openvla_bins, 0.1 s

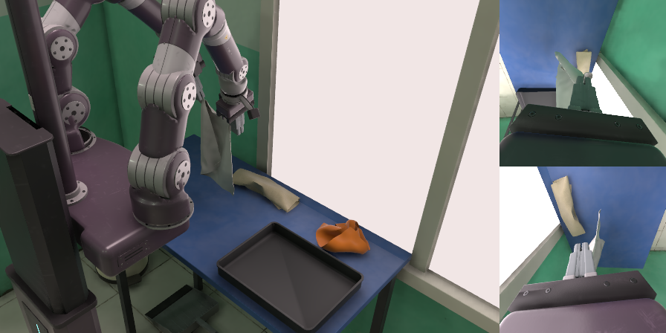R -34 -105 1443, 4 61 79, -70 58 -41, 2. L -152 -212 1543, 29 73 61, 63 -63 46, 2. Base. Camera 1041, 1 -82 -58

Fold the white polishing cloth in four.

128 128 128 128 128 128 15 128 128 128 128 128 128 13 128 128 128
